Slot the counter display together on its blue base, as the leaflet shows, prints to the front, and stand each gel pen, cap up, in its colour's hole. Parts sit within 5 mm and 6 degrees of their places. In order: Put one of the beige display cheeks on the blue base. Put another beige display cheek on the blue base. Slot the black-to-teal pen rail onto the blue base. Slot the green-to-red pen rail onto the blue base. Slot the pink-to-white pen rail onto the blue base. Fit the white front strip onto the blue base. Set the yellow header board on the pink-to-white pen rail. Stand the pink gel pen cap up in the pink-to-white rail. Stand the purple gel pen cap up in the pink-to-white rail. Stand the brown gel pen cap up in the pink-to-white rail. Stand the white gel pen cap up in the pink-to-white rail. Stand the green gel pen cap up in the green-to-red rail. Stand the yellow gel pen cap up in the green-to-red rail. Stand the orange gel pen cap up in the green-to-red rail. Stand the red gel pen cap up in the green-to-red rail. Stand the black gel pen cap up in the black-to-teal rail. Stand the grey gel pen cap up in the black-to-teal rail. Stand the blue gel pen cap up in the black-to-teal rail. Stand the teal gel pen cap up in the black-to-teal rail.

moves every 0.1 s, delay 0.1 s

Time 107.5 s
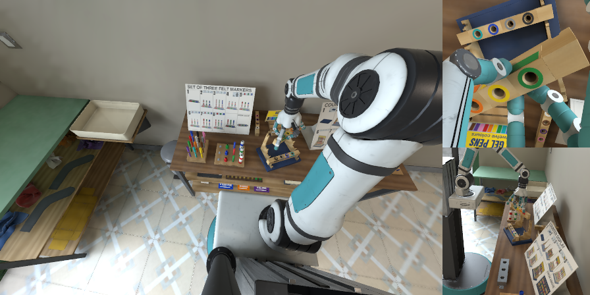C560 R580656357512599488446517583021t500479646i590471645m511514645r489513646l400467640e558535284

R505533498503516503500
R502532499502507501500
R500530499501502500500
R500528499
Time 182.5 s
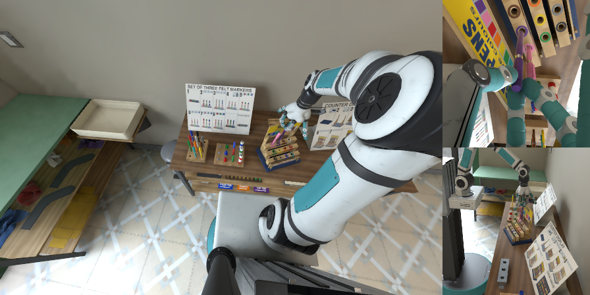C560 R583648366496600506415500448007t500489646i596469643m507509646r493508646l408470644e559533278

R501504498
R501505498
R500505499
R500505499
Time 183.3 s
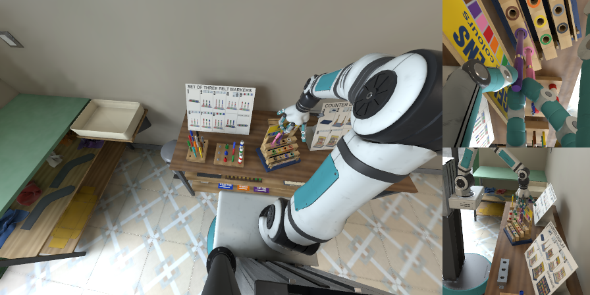C560 R583652365494600506414498449007t500489646i596469643m507509646r493508646l408470644e560534280

R501505499
R501505499
R500505499
R500505499
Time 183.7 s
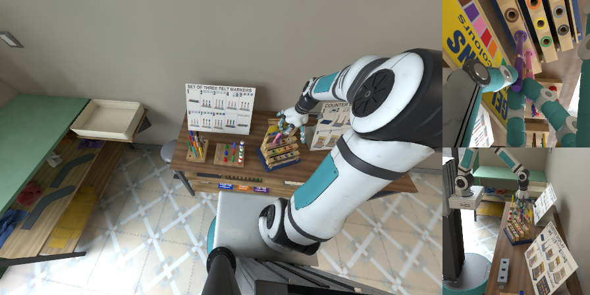C560 R583654365494600506414498449007t500489646i596469643m507509646r493508646l408470644e561534282

R500504499
R501504499
hold
hold
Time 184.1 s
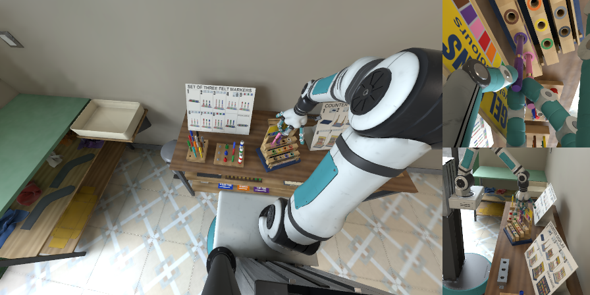C560 R583657365494600506414498449007t500489646i596469643m507509646r493508646l408470644e561535283

hold
R500500499t500505497i502499499m497495497r502498498
Rt500501500i501500500m500499500r500499500
Rt500499500m500501500r500501500
Rm500501500r500501500
Rt500499499m500501499r500501499
Rm501501500r499501500
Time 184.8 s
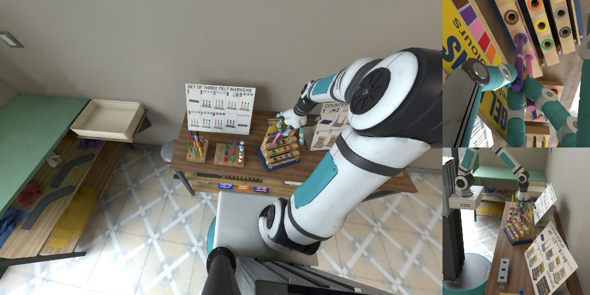C560 R583657365494600506414498449009t500487646i595470643m508510647r493509646l408470644e561535283

Rt500496500i504498497m503503500r497504500l496499498
hold
Ri507497495l492497495
Ri508497495l489497493
Ri513496490m500501500l489497492
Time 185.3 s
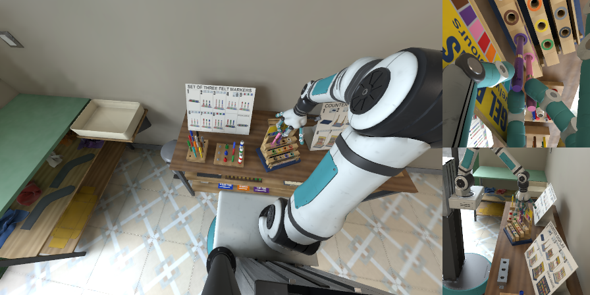C560 R583657365494600506414498449018t500483646i595469643m510513646r490513646l404469642e561535283

Ri509497493l490497493
Ri507498494
Ri507498494r500501500
Ri506498495l496499496
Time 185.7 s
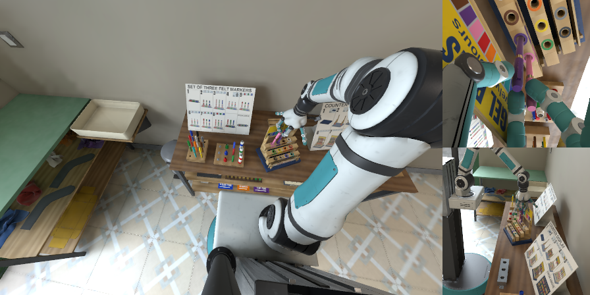C560 R583657365494600506414498449019t500483646i606465635m510514646r490514646l394466636e561535283

R501496499l496499497
R501490499i502499498
R500483498l497499497
R499475498l496499497
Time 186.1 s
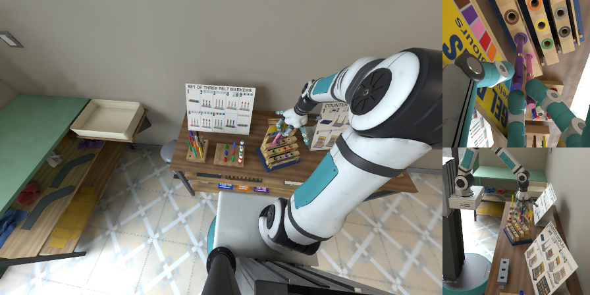C560 R583656365494600506414498449019t500483646i612464630m510514646r490515646l393466635e561534282

R496472497i502500498l496499496
R490475495500501500500i502499498l497499498
R481483492500503500500t500499500l496498496
R472493488500504500500
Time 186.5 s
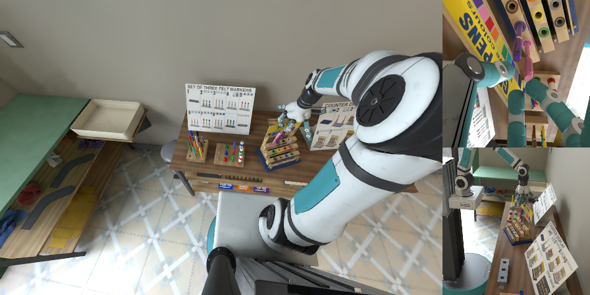C560 R581645364495600506414499449019t500483646i611464631m510514646r490515646l392465633e558532276

R462502485500504500500i501500499l497499497
R453509481500505500500
R447511480500506501500
R445512481500507501500
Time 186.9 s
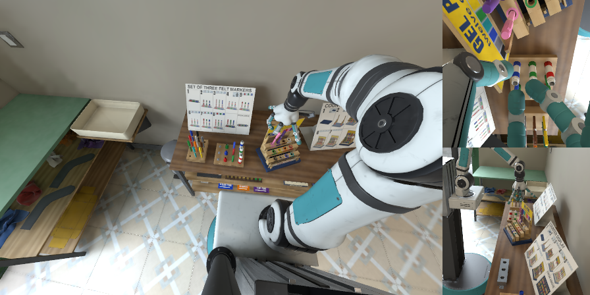C560 R565645358496600507411499455020t500482646i612464630m510514646r490515646l388464630e554531267

R444512484500507500500i502499498
R443512487500507501500m501501500
R443513491500507501500
R443513495500507501500i501500499
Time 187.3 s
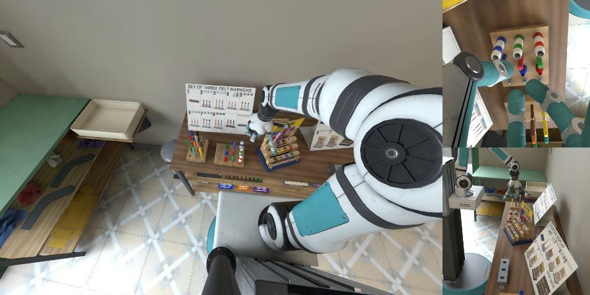C560 R540651351497600507406500465020t500482646i612463630m510514646r490515646l388464630e551530263

R442514498500507501500
R442513501500507501500
R442513505500507501500
R442513509500507501500i502499498
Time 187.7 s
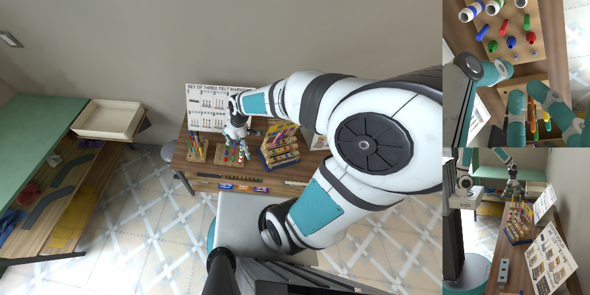C560 R514657350498600508403500475021t500482646i612464630m511515646r490515646l388464630e546531271

R443513513500508501500
R444513516500508501500
R448513517500506501500i501500499
R455512515500505501500
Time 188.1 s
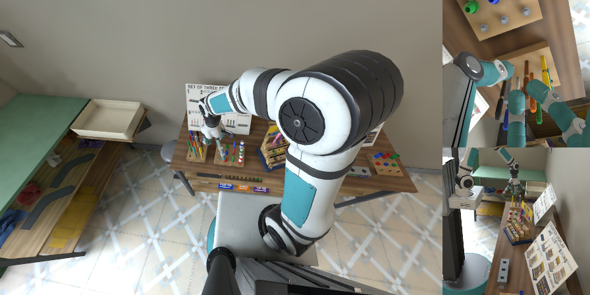C560 R492662354499600508401501485021t500482646i613463629m511515646r490515646l388464630e534536283

R467511511500504501500
R483511506501503501500
R494509502
R499504500
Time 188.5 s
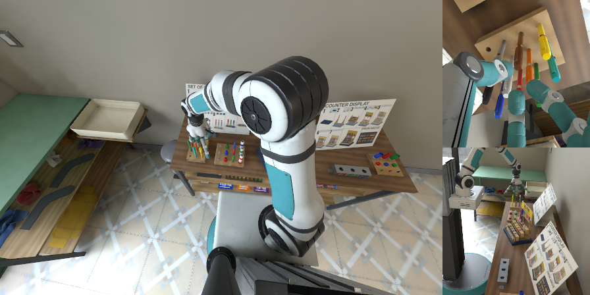C560 R475668359500600508400501493021t500482646i613463629m511515646r490515646l388464630e525542291

hold
hold
R502503500
R502508500
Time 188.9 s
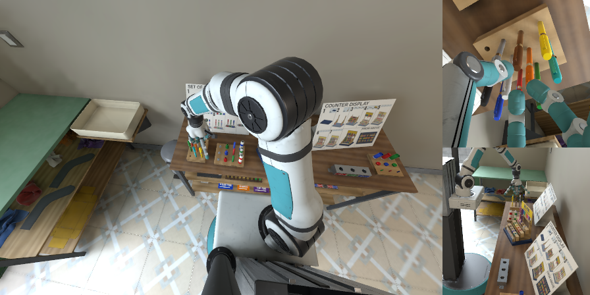C560 R474669360499600508400500493021t500482646i613463629m511515646r490515646l388464630e524543292

R502514499499500500500
R501516499
R500513499
R501508499
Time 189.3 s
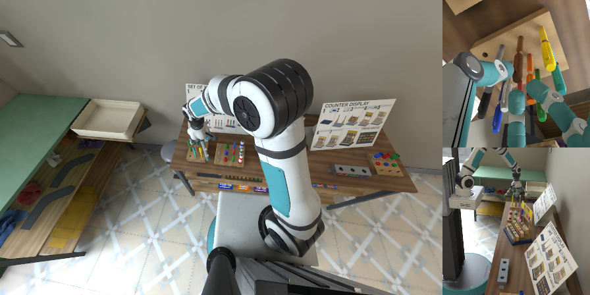C560 R474675360500600507400500493021t500482646i613463629m511515646r490515646l388464630e522545295

R501503499
R501500499
hold
Rm499499500r500499500
Rt500504500m497496500r502497500
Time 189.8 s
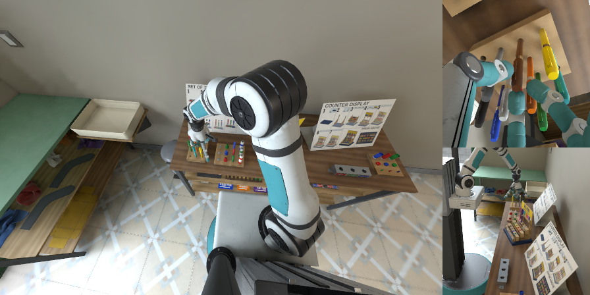C560 R474678360499600507400500493021t500482646i613463629m511515646r490515646l388464630e521546296

hold
Rm497496500r502497500
Rt500504500m497496500r503496500
hold
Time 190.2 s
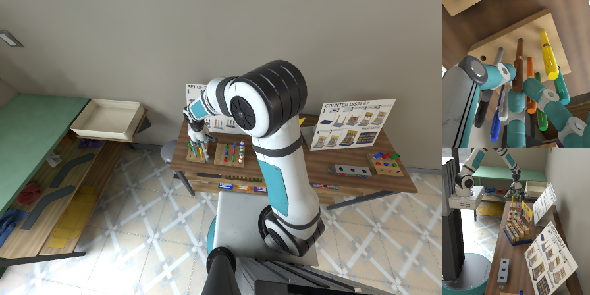C560 R474678360499600507400500493013t500485646i613463629m508512647r492512646l388464630e521546296

Rt500501499i499500501m499498499r501499499
Rt500505497i497501503m497496497r502497497l503501502
Rt500509494i494502505m495493494r504494495l506502505
Rt500510494i493502506m494493494r505493495l506502505
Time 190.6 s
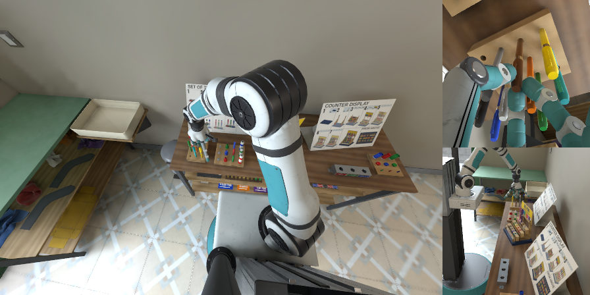C560 R474678360499600507400500493010t500486646i612464630m508510647r492511646l389464631e521546296

Ri494502505m494493495l506502505
Ri494502505l506502505
Ri494502505l506502504
Ri494502504l506502504
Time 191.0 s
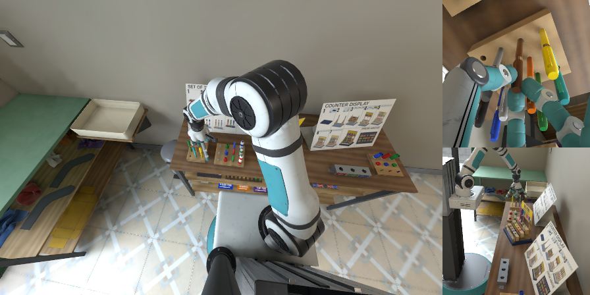C560 R474678360499600507400500493009t500487645i604466637m507510646r492510646l396467637e521546296

Ri495501503l507502504
R501498499l507502504
R501493499i496501503l507502504
R501487499i495502503l506502503
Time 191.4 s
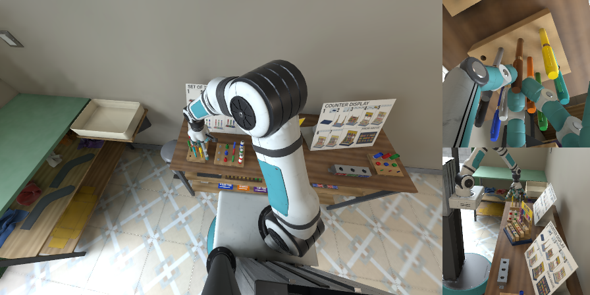C560 R474678360499600507400500493009t500487645i598468640m507510646r492510646l403469641e521546296

R502480498i497501502l505502503
R504475498i501500499l504501502
R512476496500498500500i500501500
R522479493500497500500
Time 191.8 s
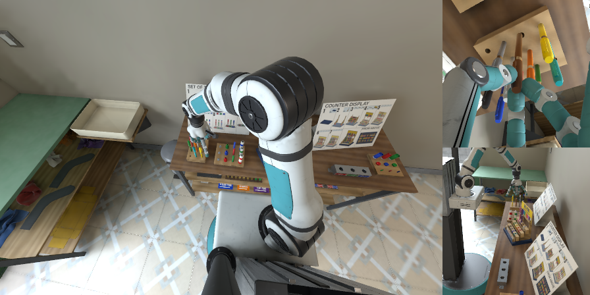C560 R475669360499600508400500493009t500487645i596469642m507510646r492510646l410471645e524543292

R534478490500496500500
R544476487500495500500i498500501
R551474485500494500500
R553472486500494500500
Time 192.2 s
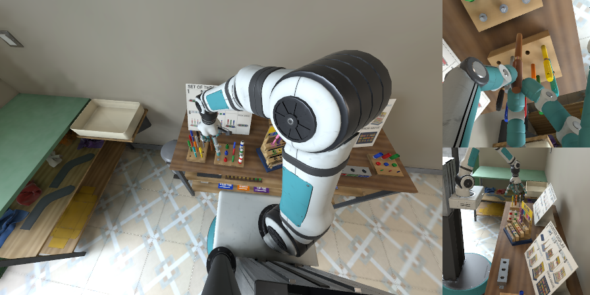C560 R491659355498600508401499486009t500487645i594470643m507510646r492510646l411471645e534536283

R554472488500494499500
R554472490500494499500
R555472494500494499500
R555472497500494499500
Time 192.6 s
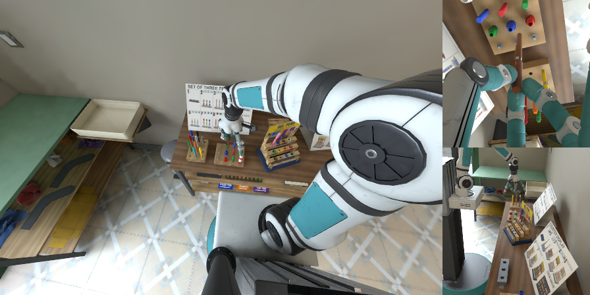C560 R514647351497600508403499477009t500487645i594469643m507510646r492510646l411471645e547531268

R555472499500494499500
R556472502500493499500
R556473505499493499500
R556473507499494499500
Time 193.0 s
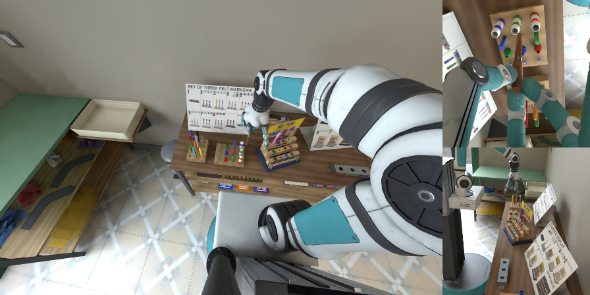C560 R538635352496600508406499467009t500487645i594469643m507510646r492510646l411471645e552530256

R555473510500494499500
R555472513500494499500
R555473516500494499500
R555474518500494499500
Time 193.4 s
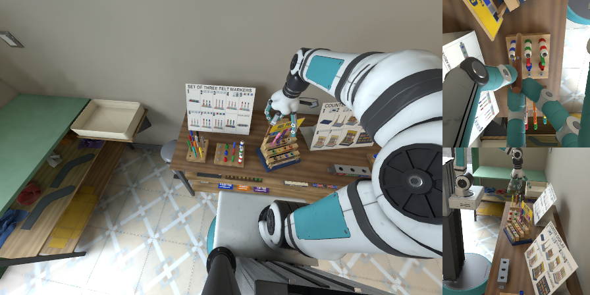C560 R562623356496600507409499458009t500487645i594469643m507510646r492510646l411471645e552530255

R554476519500495499500
R553480519500495499500
R546496517500495499500
R536514513500496499500
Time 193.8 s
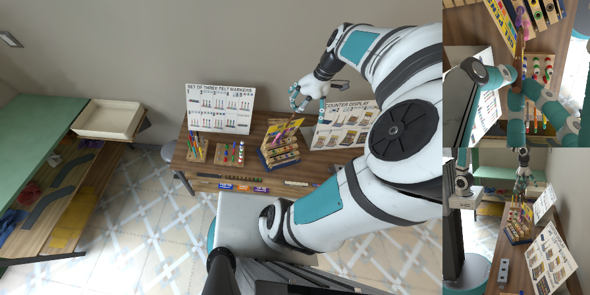C560 R584614365495600507413499451009t500487645i594469643m507510646r492510646l411471645e555530264

R521525507
R508528502501499499500
R501529500i499501500r506494496
R500529499
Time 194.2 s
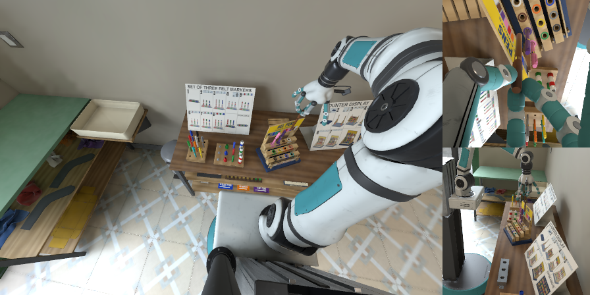C560 R592625368496600507415500448009t500487645i594469643m507510646r492510646l411471645e559532273

R500530499i498501501
R500530499i497501501
R500530499
R500528499
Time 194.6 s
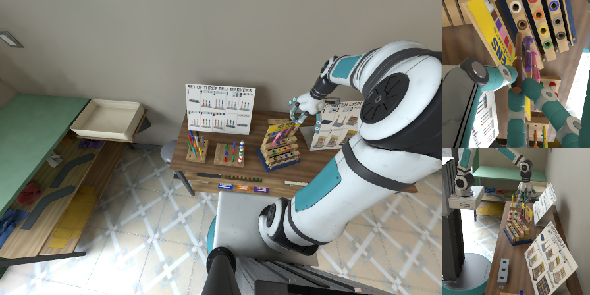C560 R592637368496600507415500448009t500487645i592471644m507510646r493510646l411471645e561533277

R501522499
R501515499
R500507498
R500502498
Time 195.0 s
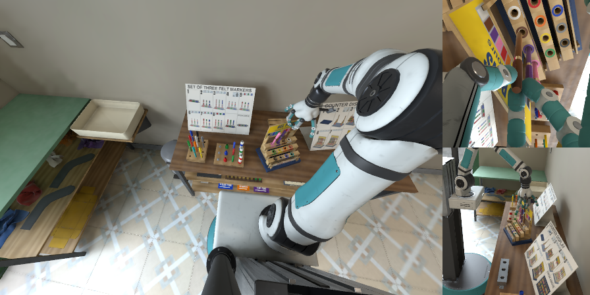C560 R592648368496600507415500448009t500487645i589471645m507510646r493510646l411471645e562534281

hold
hold
R500500499499500501500
R500501500498501502500
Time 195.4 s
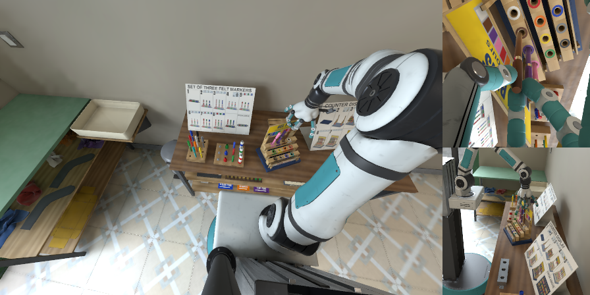C560 R592648368496600507415500448009t500487645i589471645m507510646r493510646l411471645e562534281

R501502500497501501500
R501503500
R500505499
R500505498
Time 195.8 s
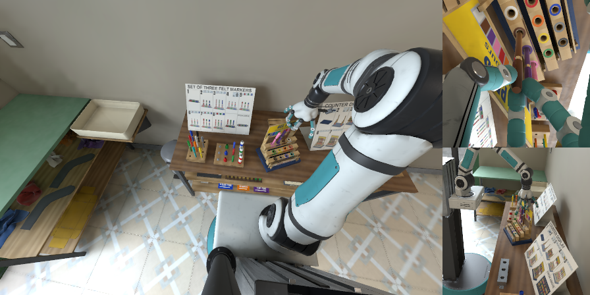C560 R592650368495600504414497449009t500487645i589471645m507510646r493510646l411471645e563535284

R500504498
R501504499
R501505499
R500505499
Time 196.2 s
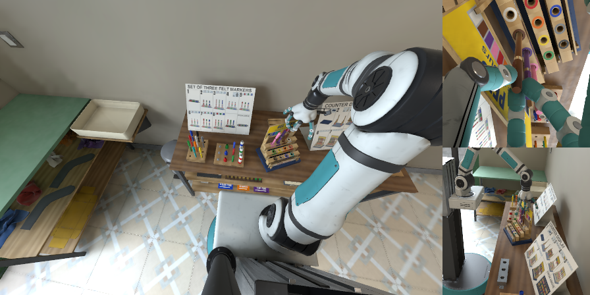C560 R592652368495600504414497449009t500487645i589471645m507510646r493510646l411471645e564536285

R500505499
R500505499
R500505499
R500504499
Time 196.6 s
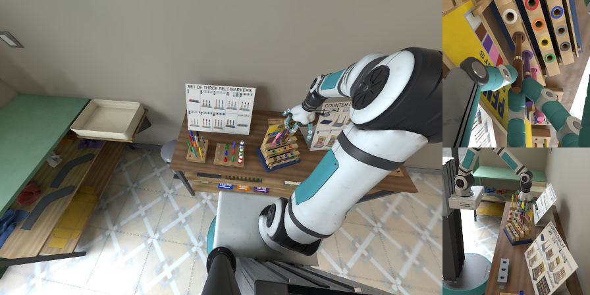C560 R592655368495600504414497449009t500487645i589471645m507510646r493510646l411471645e564536286

R500504498
R501505498
R501504499
hold
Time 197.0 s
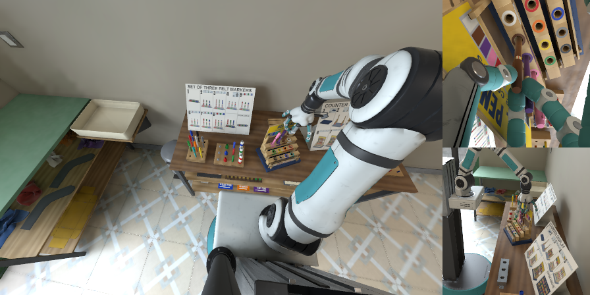C560 R592657368495600504414497449009t500488645i589471645m507510646r493510646l411471645e565537287

hold
Rt500507497m495494496r504494496
Rt500503499m498498499r502498499
Rt500499500m500501500r500501500
hold
Rm501501500r500501500
Rt500499500r499501500
Rt500498500m501502500r499502500
hold
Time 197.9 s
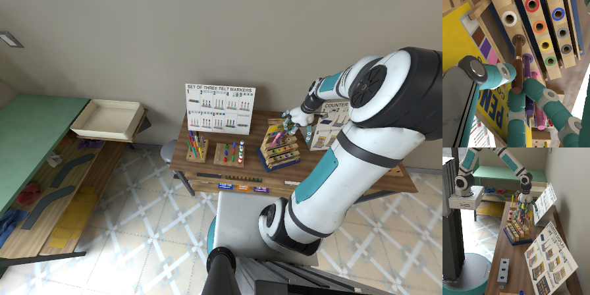C560 R592657368495600504414497449013t500485646i589471645m509512647r492512646l411471645e565537287

Ri503499499m501502500r499501500l497499499
Rt500499500i512496493m501502500r499501500l488496493
Ri513495492r499501500l484495491
Rt500498501i513496492m501501500r499501500l485495490
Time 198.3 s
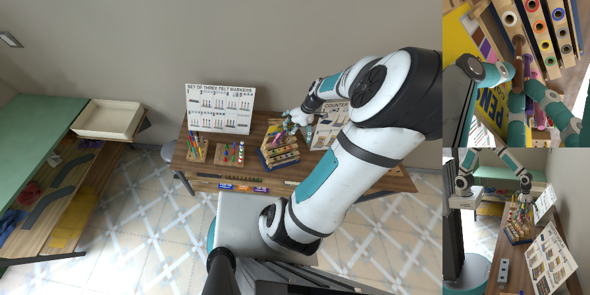C560 R592657368495600504414497449017t500484646i596469642m510514646r491513646l404469642e565537287

Ri511496492l488496491
Ri509497493l495498495
Ri507497494
Ri505498496l496499496
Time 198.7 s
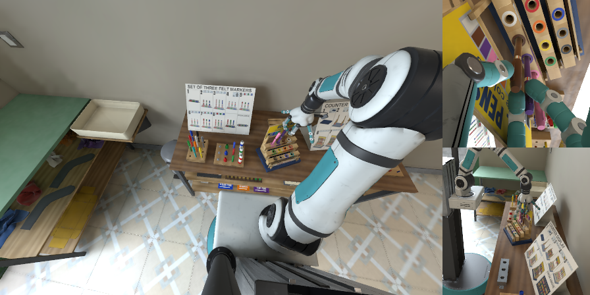C560 R592657368495600504414497449019t500482647i609465633m510514646r490514646l392465634e565537287

R500497499l496499497
R500491499i501500499
R500481499
R501469499l496499497
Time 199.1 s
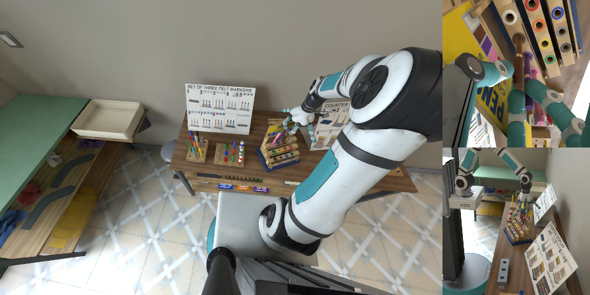C560 R592655368495600504414497449019t500482647i612463630m510514646r490514646l390464632e564536287

R497461499500499501500i502499498
R490459499500498501500
R478466499500497500500i503499497r499501500
R464482500500495500500i501500499
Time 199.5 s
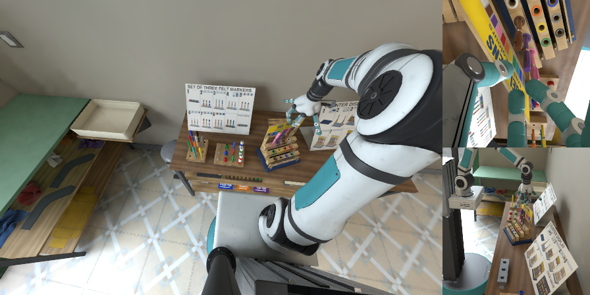C560 R588639368494600504415497447019t500482647i612463630m510514646r490514646l388464630e561534280

R453498500500493500500
R447509501500492500500i501500499
R445515500501492501500
R444516500501492501500
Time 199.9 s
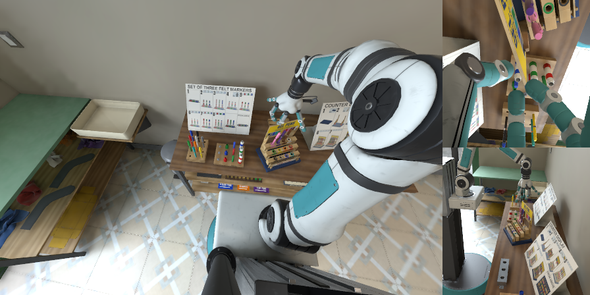C560 R570638368495600504420498439020t500482647i611464631m510514646r489515646l388464630e556532276

R444516500501492501500i503499497
R444516500501492501500
R444516500501492501500
R444517500500492501500
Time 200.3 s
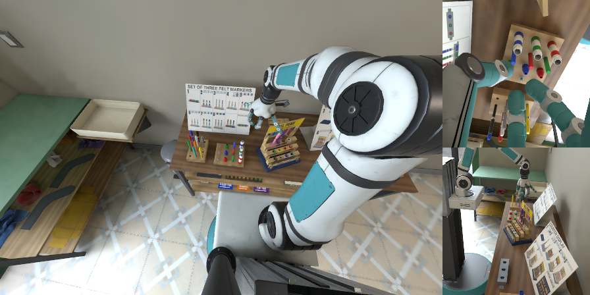C560 R546645369494600504428498430020t500482647i611464630m510514646r489515646l388464630e552533277

R444516501500492501500
R444516501501492501500
R444516500501492501500
R445516500501492501500
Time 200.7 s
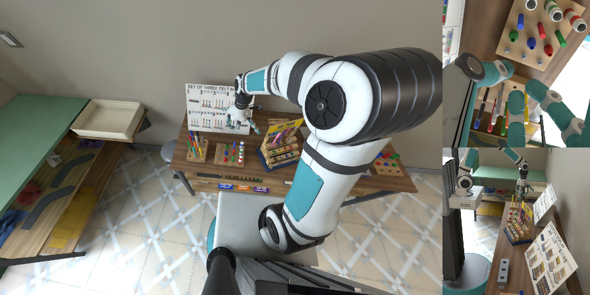C560 R517654369494600503439499421020t500482647i612464630m510514646r489515646l388464630e545535284

R445516501501492501500
R444516501501492501500
R444516501501492501500
R444516501501492501500
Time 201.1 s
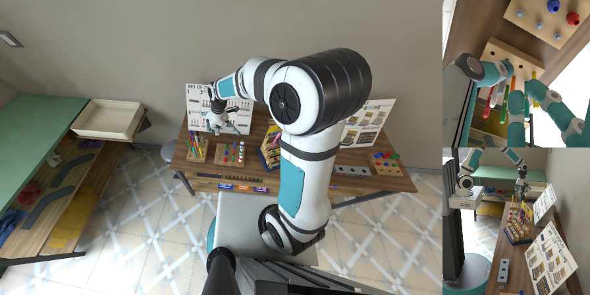C560 R496660369493600503448499415020t500482647i612464630m510514646r489515646l388464630e535539291

R447515501501493501500
R454513500501494501500
R465509500500495501500
R478505500500496501500
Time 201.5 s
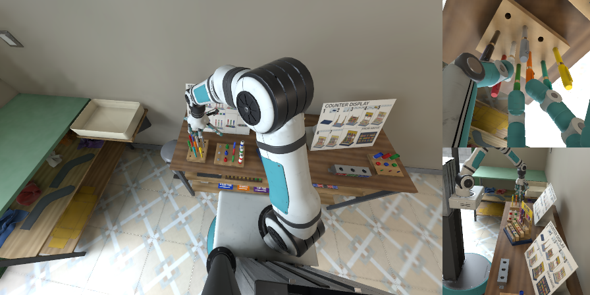C560 R471668369493600503458500409020t500482647i612464630m510514646r489515646l388464630e524546298

R489503500
R496501499
hold
hold
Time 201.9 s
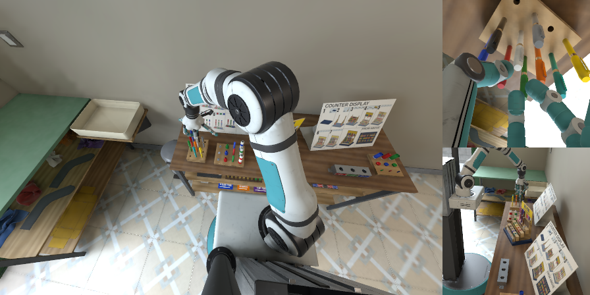C560 R466669369493600503461500408020t500482647i612464630m510514646r489515646l388464630e520549299

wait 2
R501503500
R502508500
R502513499
R501516499
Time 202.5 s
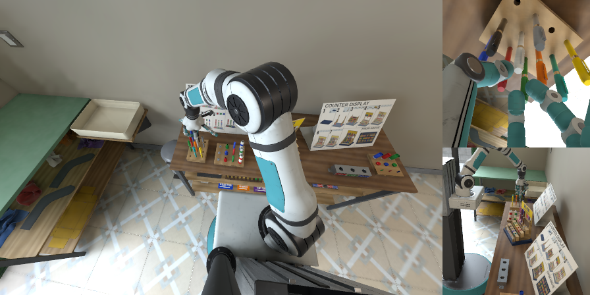C560 R466671370492600503461500408020t500482647i612464630m510514646r489515646l388464630e520549300

R501514499
R500508499
R501503498
hold
